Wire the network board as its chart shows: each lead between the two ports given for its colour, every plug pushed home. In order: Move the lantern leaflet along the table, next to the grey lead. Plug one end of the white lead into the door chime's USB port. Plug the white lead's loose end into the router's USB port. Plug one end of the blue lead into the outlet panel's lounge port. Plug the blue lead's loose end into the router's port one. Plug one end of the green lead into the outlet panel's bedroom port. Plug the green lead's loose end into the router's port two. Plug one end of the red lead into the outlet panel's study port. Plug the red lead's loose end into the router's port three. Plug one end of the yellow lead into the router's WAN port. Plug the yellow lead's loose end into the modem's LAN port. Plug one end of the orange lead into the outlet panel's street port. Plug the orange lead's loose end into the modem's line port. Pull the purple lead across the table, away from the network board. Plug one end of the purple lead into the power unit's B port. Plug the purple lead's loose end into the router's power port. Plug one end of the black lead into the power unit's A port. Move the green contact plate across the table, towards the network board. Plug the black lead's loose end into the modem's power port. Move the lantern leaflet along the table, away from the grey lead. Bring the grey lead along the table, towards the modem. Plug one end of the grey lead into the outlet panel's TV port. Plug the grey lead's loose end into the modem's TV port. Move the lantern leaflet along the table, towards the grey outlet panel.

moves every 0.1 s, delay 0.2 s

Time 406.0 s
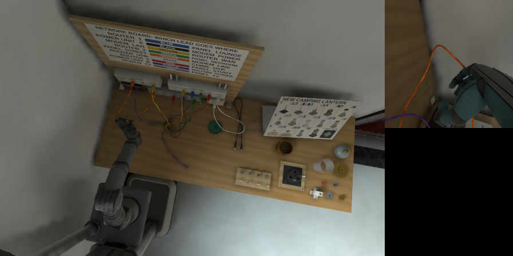C578 R414804325512575565402500518017t514519591i514560591m505537562e424724230

R497458482
R499470492
hold
hold
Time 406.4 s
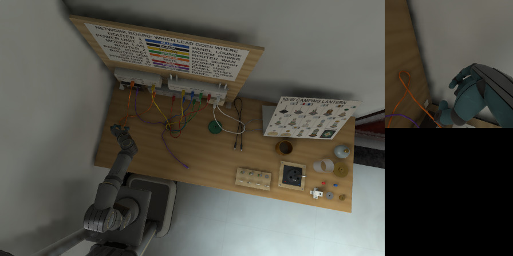C578 R412791315512575565402500518017t514519591i514560591m505537562e418718215

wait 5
R500500501
hold
hold
B500499500
B500492500
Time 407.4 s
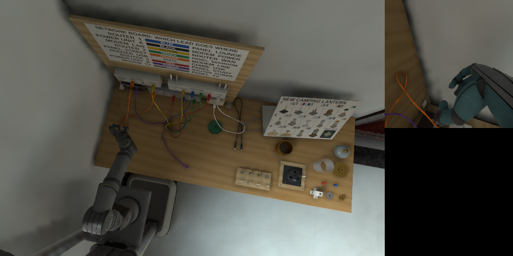C578 R412789314512575565402500518017t514519591i514560591m505537562e418718213

B500481500
B500468500
B500457500
B500447500
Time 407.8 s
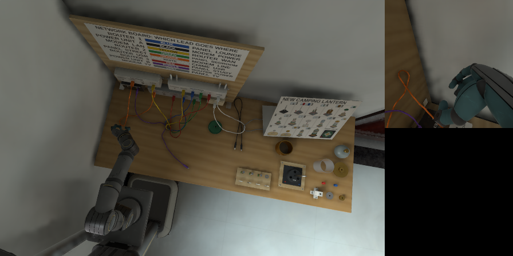C578 R416789314512575565402500518017t514519591i514560591m505537562e421718212

B501439500
B501433499
B500429499
B500427500
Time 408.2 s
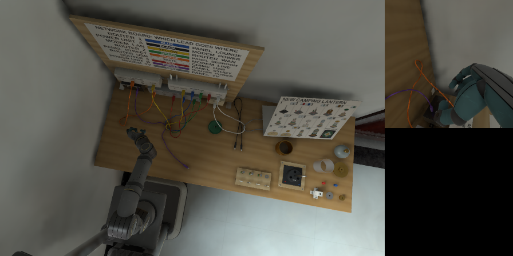C578 R438789310512575565402500518017t514519591i514560591m505537562e440718209

B500428500
B501431500
B500436500
B500442500
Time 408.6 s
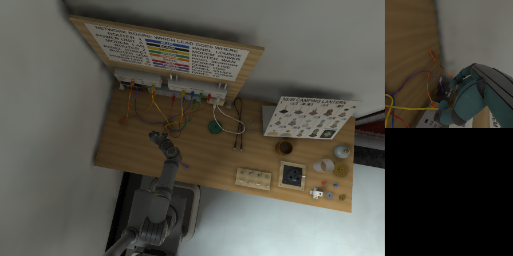C578 R466789304512575565402500518017t514519591i514560591m505537562e468718203

B500451500
B501461500
B500473500
B500486500
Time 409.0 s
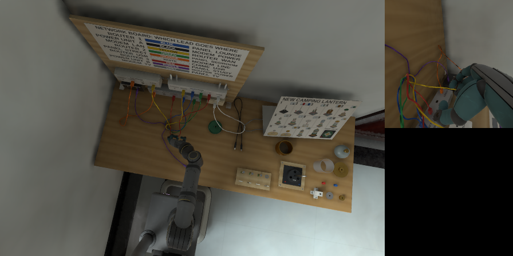C578 R488789300512575565402500518017t514519591i514560591m505537562e491718199

hold
hold
hold
hold
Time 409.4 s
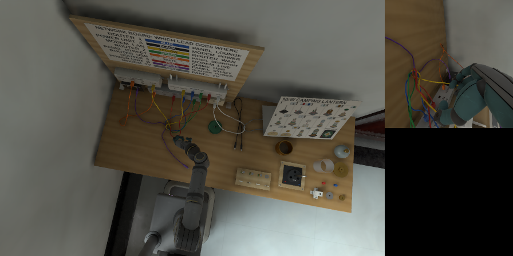C578 R493789299512575565402500518017t514519591i514560591m505537562e498718198

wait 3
R500500502500502500500
R500501506500506501500
R499503512499511503500
R499506517499518504500
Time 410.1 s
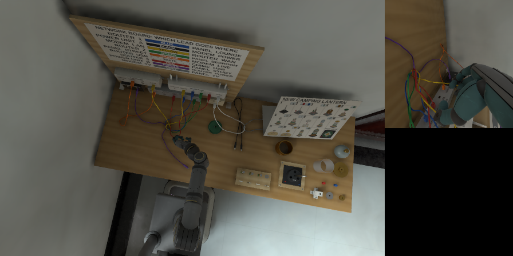C578 R493789299512575565402500518017t514519591i514560591m505537562e498718198

R499508521498524506500
R499511522498531507500
R500515520497537508500
R501520515495543508500
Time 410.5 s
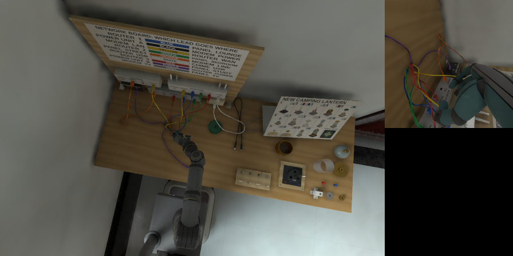C578 R492791304520576561406497535017t514519591i514560591m505537562e498718200

R502524507494547508500e491503513
R503527496493551508500e488503514
R504530484492553506500e485504514
R504531471492554503500e485504513
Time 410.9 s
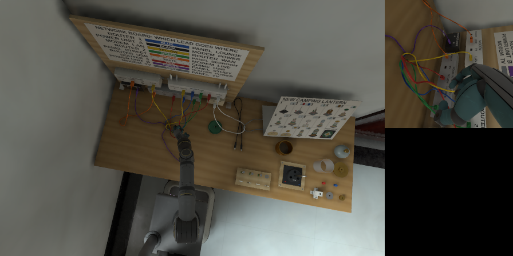C578 R493797309537582544432492573017t514519591i514560591m505537562e497719204

R504529460492553499500e484505513
R503525450492551495500e483505512
R502520443492547492500e482505510
R500514440493543490500e482505508
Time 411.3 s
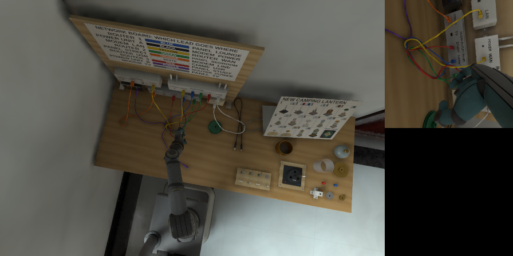C578 R494807301549587510485497599017t514519591i514560591m505537562e492721208

R499508441494538488500e483505507
R498502445495532487500e484504506
R498499453496526487500e486504505
R498496463496519489500
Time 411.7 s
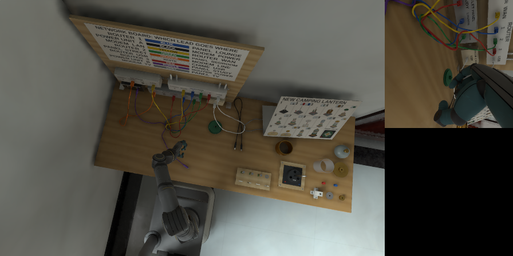C578 R495813281553581477535503594017t514519591i514560591m505537562e487722211

R499497475497513492500
hold
R500499495
hold
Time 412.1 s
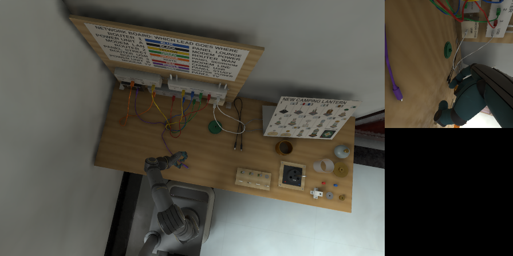C578 R494812267556573461558500582017t514519591i514560591m505537562e483723212

R501499500500501500500
hold
hold
R501500500
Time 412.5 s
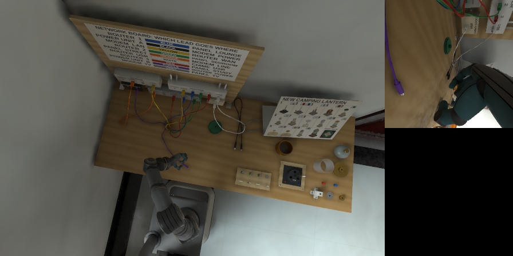C578 R493812265556572459560500580017t514519591i514560591m505537562e483723212

hold
hold
R501500499
hold
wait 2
